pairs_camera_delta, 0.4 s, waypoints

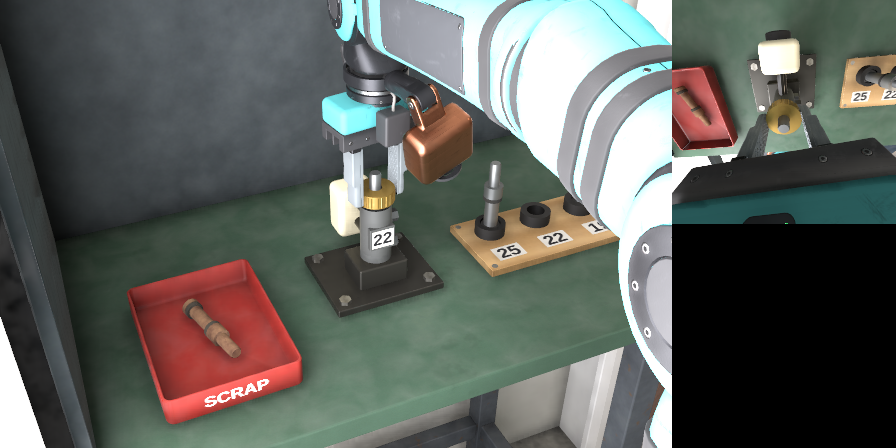R 46 -42 940, 3 83 56, 86 -30 40, 44. Camera 1453, -3 -83 -56

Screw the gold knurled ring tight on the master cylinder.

position x=+0 y=+0 z=+0 rotation rx=-1.0 ry=-38.2 rz=-25.8 grip=+11
